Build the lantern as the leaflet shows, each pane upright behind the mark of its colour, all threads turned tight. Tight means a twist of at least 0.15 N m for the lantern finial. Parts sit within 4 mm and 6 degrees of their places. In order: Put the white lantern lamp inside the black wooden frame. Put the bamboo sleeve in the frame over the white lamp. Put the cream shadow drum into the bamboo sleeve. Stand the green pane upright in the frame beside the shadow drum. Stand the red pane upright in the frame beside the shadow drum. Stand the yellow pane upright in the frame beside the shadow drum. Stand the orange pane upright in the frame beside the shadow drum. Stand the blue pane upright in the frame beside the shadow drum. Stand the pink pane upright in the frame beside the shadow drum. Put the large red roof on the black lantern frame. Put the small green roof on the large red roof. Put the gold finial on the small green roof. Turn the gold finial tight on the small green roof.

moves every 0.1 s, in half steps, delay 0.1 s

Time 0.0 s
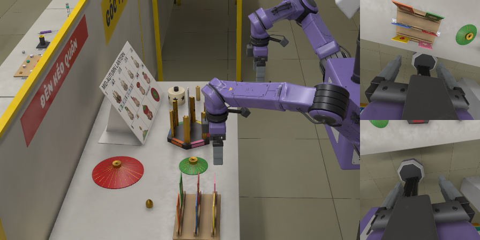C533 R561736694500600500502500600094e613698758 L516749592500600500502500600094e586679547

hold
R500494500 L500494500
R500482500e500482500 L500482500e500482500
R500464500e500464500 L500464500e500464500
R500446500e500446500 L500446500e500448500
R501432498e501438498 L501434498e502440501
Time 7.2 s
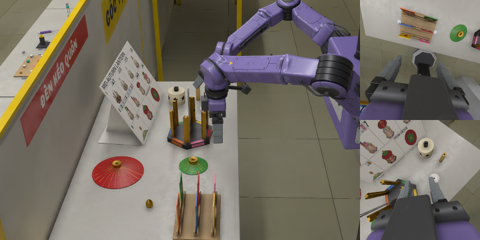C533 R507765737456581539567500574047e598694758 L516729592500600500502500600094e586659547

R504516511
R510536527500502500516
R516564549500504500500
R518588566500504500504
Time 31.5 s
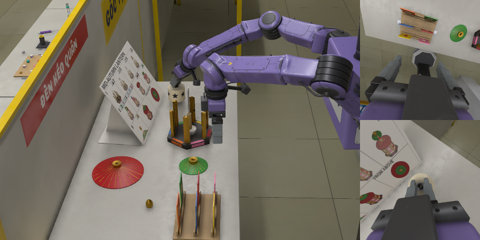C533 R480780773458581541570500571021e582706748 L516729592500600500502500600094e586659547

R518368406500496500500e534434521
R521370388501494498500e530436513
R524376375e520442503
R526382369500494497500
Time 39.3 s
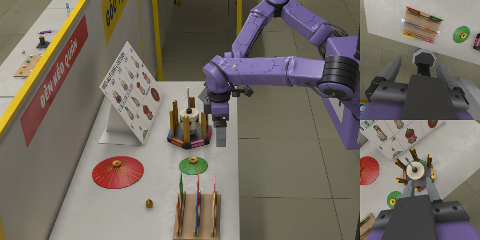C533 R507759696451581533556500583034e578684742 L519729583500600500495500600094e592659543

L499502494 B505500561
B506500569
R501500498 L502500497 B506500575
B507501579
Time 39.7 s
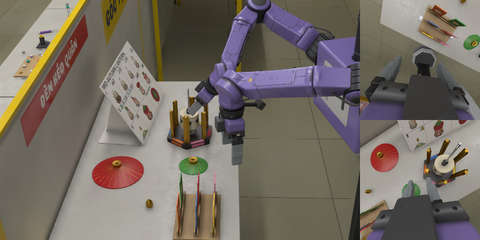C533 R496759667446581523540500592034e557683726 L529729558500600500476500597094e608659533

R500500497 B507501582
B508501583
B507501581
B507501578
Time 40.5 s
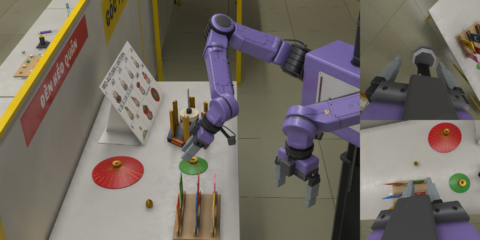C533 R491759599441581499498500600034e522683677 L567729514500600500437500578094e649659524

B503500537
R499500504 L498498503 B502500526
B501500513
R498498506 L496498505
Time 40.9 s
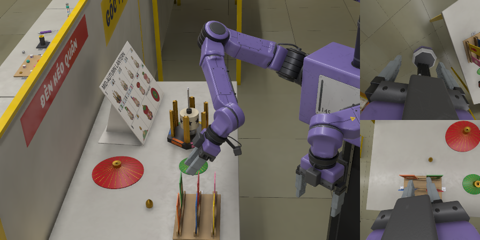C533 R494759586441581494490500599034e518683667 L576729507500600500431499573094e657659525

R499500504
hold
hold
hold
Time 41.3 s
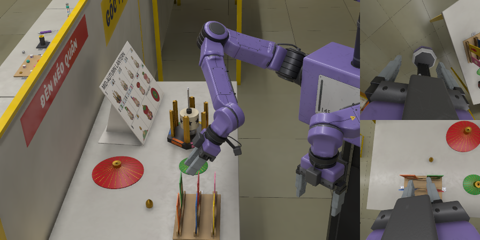C533 R493759587441581494490500599034e518683668 L575729508500600500431500573094e656659525

R500500503501504498500
R492502514500526490500
R485506526499550482495
R483508532496572475500e504488471
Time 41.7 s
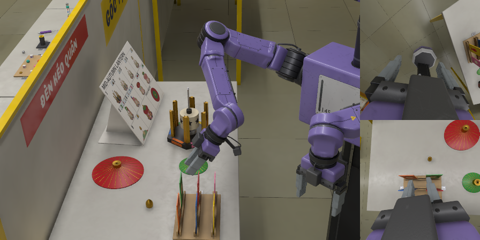C533 R492759588445583500501500600029e518682666 L575729508500600500431500573094e656659525

R486510535494584471500e503492470
R490510533490588470500e502496474
R491508528487590470500e502498481
R494508525483590472500e500500490
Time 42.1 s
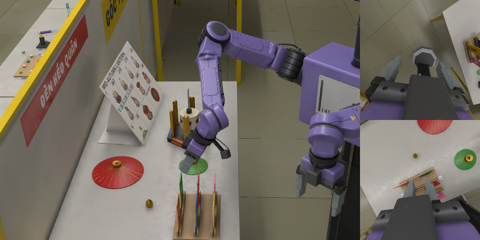C533 R490761594464591518547501588029e519681662 L575729508500600500431500573094e656659525

R493508522479590474500
R493510520477590478500e506486502
R492512517474590481500e513472502
R492514514472590484500e518462499
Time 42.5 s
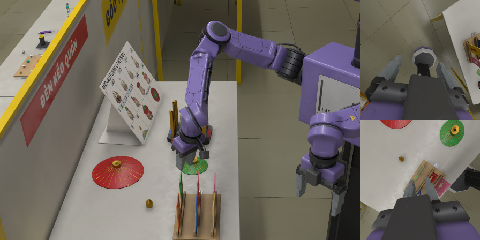C533 R489763597487597519585500553029e519680662 L575729508500600500431500573094e656659525

R492518511470590487500e523456500
R490526510469588492500e531446488
R488532509471582496500e536442475
R488534506478558499500e530456470
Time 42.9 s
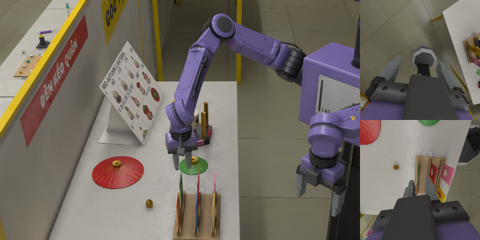C533 R488766599500600507599500512029e522674661 L575729508500600500431500573094e656659525

R492532504489532502500e516478475
R496522502e506494485
Re500500493
hold
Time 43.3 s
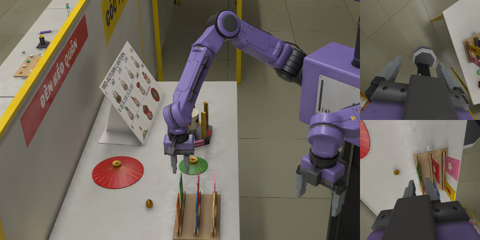C533 R487771599500600500600500492029e526669657 L575729508500600500431500573094e656659525

hold
R500500500
hold
R500514500e500502490
R499538502498500499500e502504471
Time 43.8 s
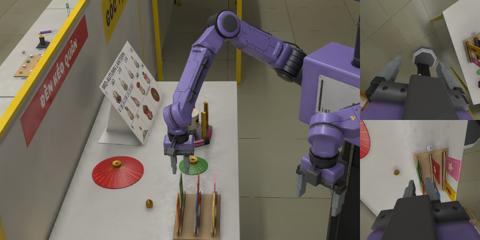C533 R487771599500600500600500492029e526669657 L575729508500600500431500573094e656659525

R499554502e502508457
R496556502e503510452
R497542500e503508462
R498524499e501504478
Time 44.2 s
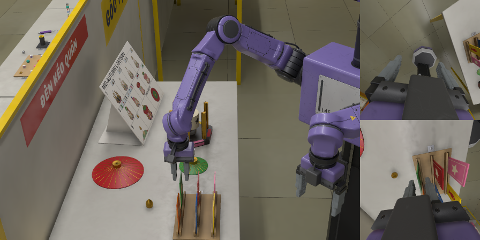C533 R486779600501600500600499492029e526670651 L575729508500600500431500573094e656659525

Re502502491
hold
R502500501
hold
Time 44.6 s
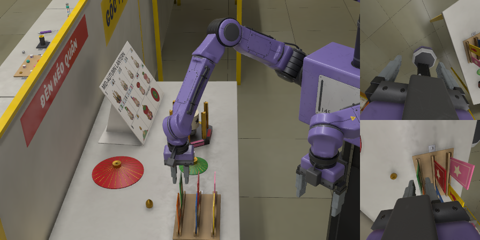C533 R486781600500600500600500492029e526671648 L575729508500600500431500573094e656659525

R500500500500500500471
hold
hold
hold
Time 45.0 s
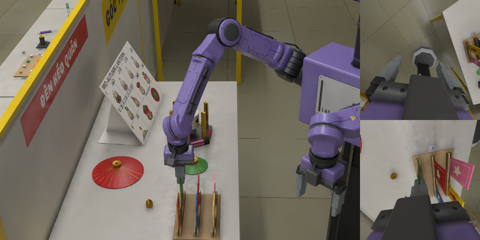C533 R486781599500600500600500492002e526671648 L575729508500600500431500573094e656659525

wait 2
R500478500
R499454504e523468500
R492430517500504500500e536450502
R481420538502508501500e543444502
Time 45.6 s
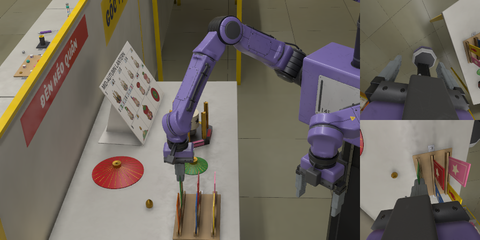C533 R486776600501600499600499492002e529667649 L575729508500600500431500573094e656659525

R461420571500516503500e538448523
R443424605502522501500e524460551
R429436634500530500500e517470558
R421444648500536500500e510482557
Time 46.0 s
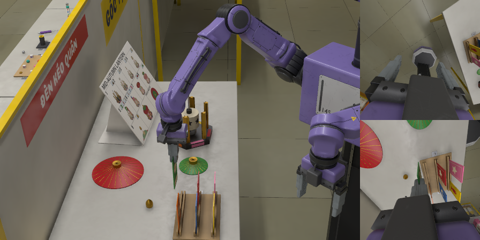C533 R478763614500600500598500481002e534660655 L575729507500600500431500573094e656659525

R427454647500538500500e509488542
R435458639502540501500e506492535
R452464637503540500500e509490524
R465464639503542500500e514486511
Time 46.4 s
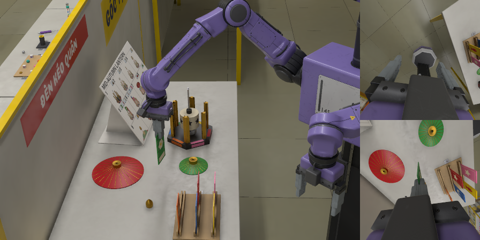C533 R467756638500600499591500460002e535658662 L575729508500600500431500573094e656659525

R481462648500544500500e520480503
R495458654500546500500e526478499
R511458661500548500500e528476493
R526456662502550501500e527478490
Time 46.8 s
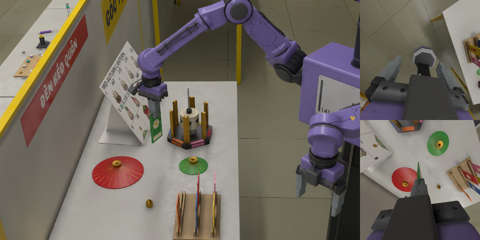C533 R465750662500600499578499438002e539654663 L575729508500600500431500573094e656659525

R542456667503550500500e527478488
R553454665503550500500e523482490
R566454665501548498500e518486489
R574458661500546500500e515490496
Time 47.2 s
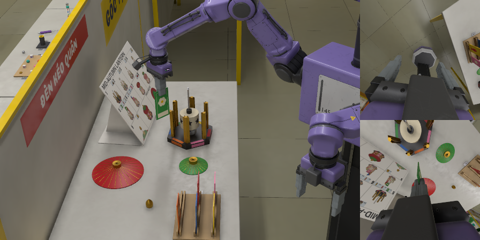C533 R472742689500600499558500418002e543651662 L575729508500600500431500573094e656659525

R579460652500540500500e509494502
R577468638501534498500e502500507
R568488616501526498500e491506506
R556514592501520498500
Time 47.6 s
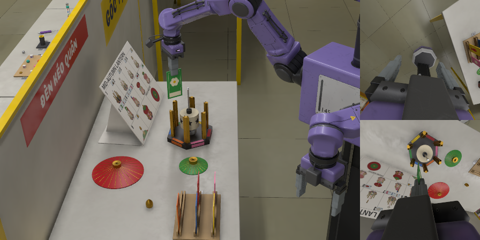C533 R485737713499600499540499408002e544651663 L575729508500600500431500573094e656659525

R537538560
R520550533503506500500
R508546513
R503534502
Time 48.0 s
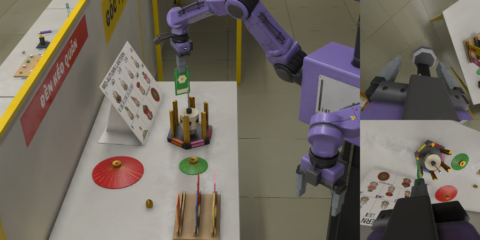C533 R489744721500600500535500406002e541653665 L575729508500600500431500573094e656659525

R501518498
R501508498
hold
hold
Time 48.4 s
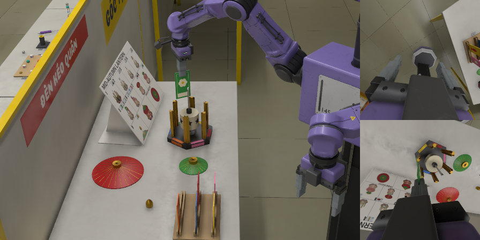C533 R490746721500600500535501406002e540653665 L575729508500600500431500573094e656659525

hold
R498500499
R498502499
R498506499
R498508499
R498510499
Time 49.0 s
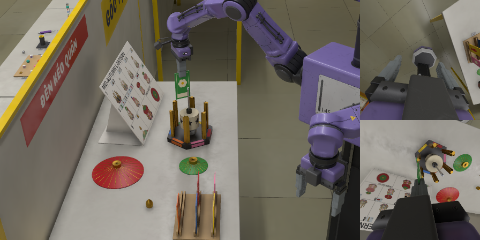C533 R489747721499600500535501406002e540654665 L575729508500600500431500573094e656659525

R500512500
R500512500
R502512501
R500510500
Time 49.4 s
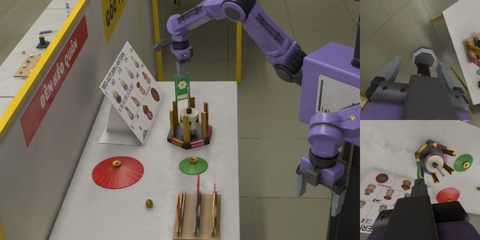C533 R489749721500600500535500406002e539654666 L575729508500600500431500573094e656659525

hold
R500502500
hold
hold
R500520500
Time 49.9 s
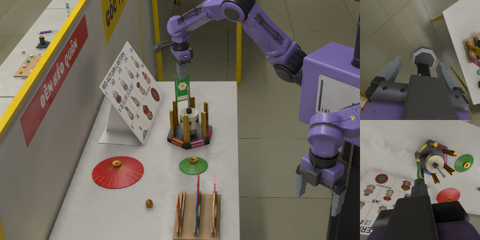C533 R489750721500600500535500406002e539654666 L575729508500600500431500573094e656659525

R500542500
R500566500
R500580500
R500586500
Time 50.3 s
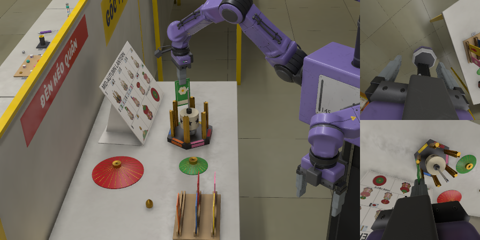C533 R489758721500600500535500406002e536657668 L575729508500600500431500573094e656659525

R502588501
R502582501
R501574498
R500558500
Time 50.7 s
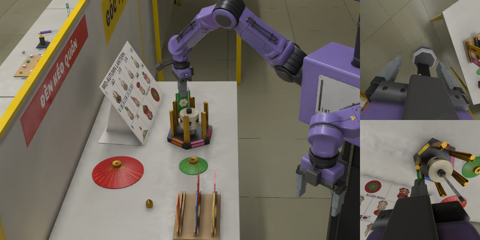C533 R489772721500600500535500406002e531663672 L575729508500600500431500573094e656659525

R500542500
R500524500
R501510498500500500513
hold
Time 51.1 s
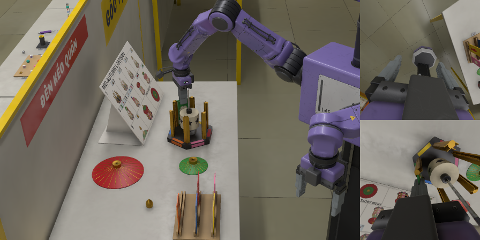C533 R489778721500600500535500406002e529666673 L575729508500600500431500573094e656659525

hold
hold
hold
hold
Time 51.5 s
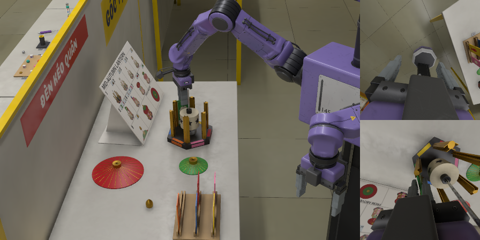C533 R489778721500600500535500406015e529666673 L575729508500600500431500573094e656659525

R500474500
R498448499
R496420492500496500500
R491408478500490500500
R480410453500470500500
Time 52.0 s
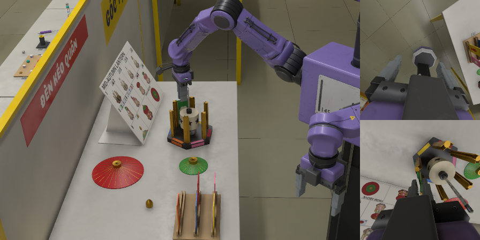C533 R489769720500600500535500406015e532661670 L575729508500600500431500573094e656659525

R467422428500448500506
R457444405498426499500
R451464393498412499500
R450482390498404499500
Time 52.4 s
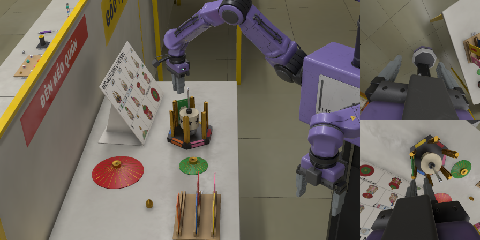C533 R484757708500600500561500421021e538655663 L575729508500600500431500573094e656659525

R452492394500402500500
R456498399500402500500
R458502403500402500504
R465504406500402500500
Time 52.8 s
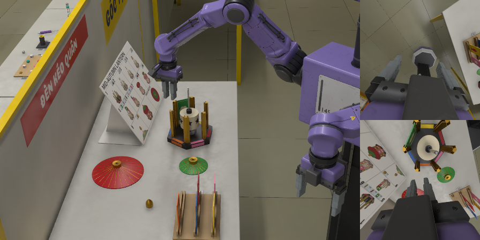C533 R476756691500600500594500465021e539655660 L575729508500600500431500573094e656659525

R471506408499402502500
R480506407497402500500
R486506409497402500500
R493504410500402500500
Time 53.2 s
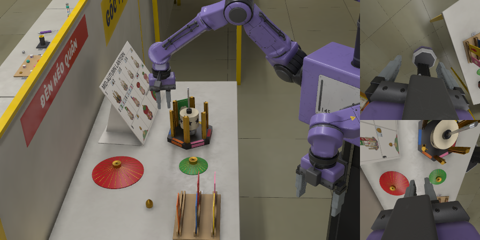C533 R471757676500600500598500520025e539655660 L575729508500600500431500573094e656659525

R499504412500402500504
R505504411500402500500
R509506412500402500500
R513506412500402500500
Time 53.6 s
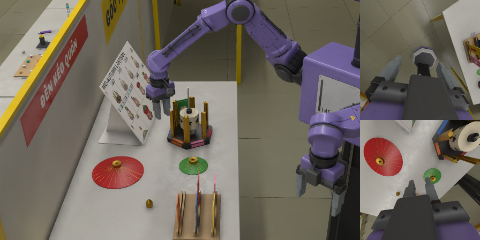C533 R471758661500600500572500569029e539654659 L575729508500600500431500573094e656659525

R517506415500402500500
R522506414498402499500
R527506415498402499500
R529504414498402499500
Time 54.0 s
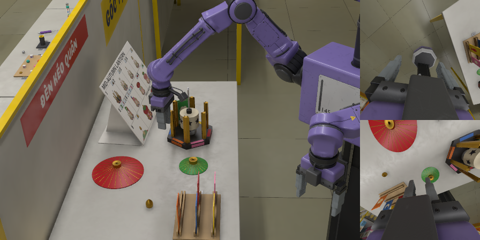C533 R474759647500600500525500597029e540654660 L575729508500600500431500573094e656659525

R534504415499402502500
R537506415499402502500
R541506413499402502500
R545506411500402500500
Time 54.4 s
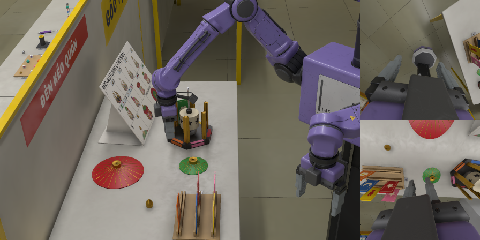C533 R479760633500600500470500595029e540653660 L575729508500600500431500573094e656659525

R549506409500402500500
R554506405500402500500e490508497
R559508402500402500500
R565508397500404500500
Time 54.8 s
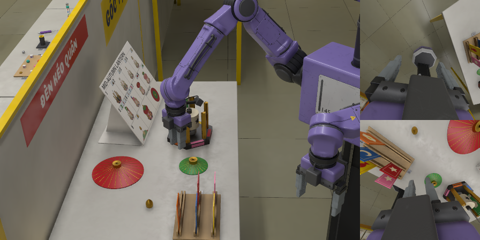C533 R487761618499600500424499564029e539654659 L575729508500600500431500573094e656659525

R567514398500408500500
R561530413498422499500
R548548433498440499500
R528552459498464499500
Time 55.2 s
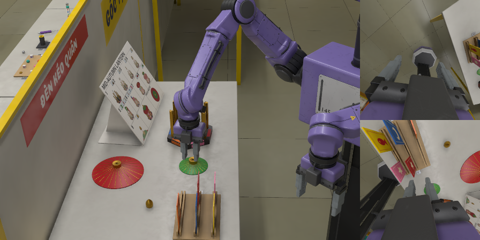C533 R497764602499600500402499520029e537657654 L575729508500600500431500573094e656659525

R513546480
R505528494
hold
R502504501500500500500
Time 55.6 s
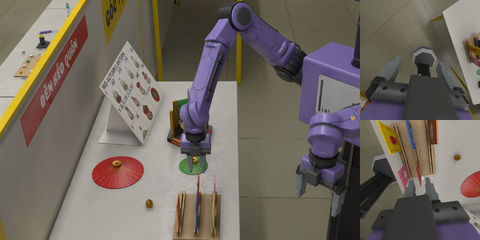C533 R500771599500600500400500508029e535660651 L575729508500600500431500573094e656659525

hold
R500500500
hold
R500514500
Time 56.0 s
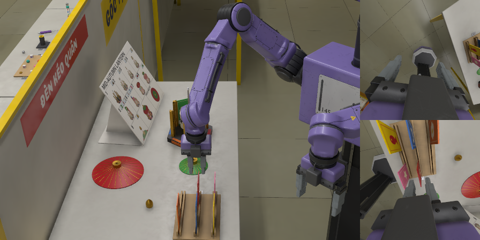C533 R500771599500600500400500508029e535660651 L575729508500600500431500573094e656659525

R502536501
R502554501
R502556501
R500544500
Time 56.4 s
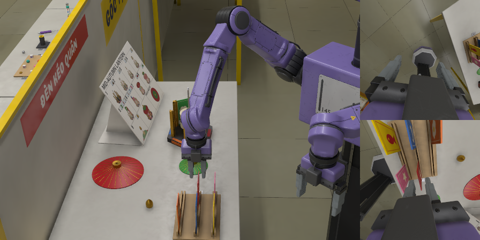C533 R500778599500600500400500508029e533663648 L575729508500600500431500573094e656659525

hold
R500510500
hold
hold
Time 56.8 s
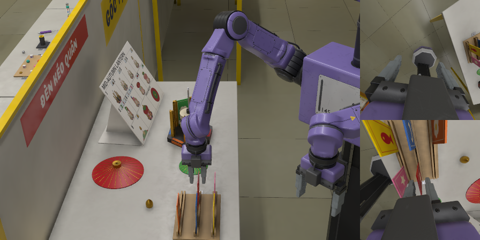C533 R500781599500600500400500508029e532664646 L575729508500600500431500573094e656659525

R500500500500500500471
hold
hold
hold
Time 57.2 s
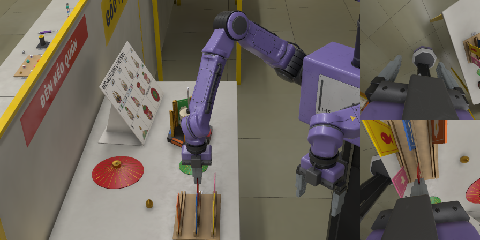C533 R500781599500600500400500508002e532664646 L575729508500600500431500573094e656659525

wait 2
R500478500
R500456503
R502434517500508500500
R505426536500520500500
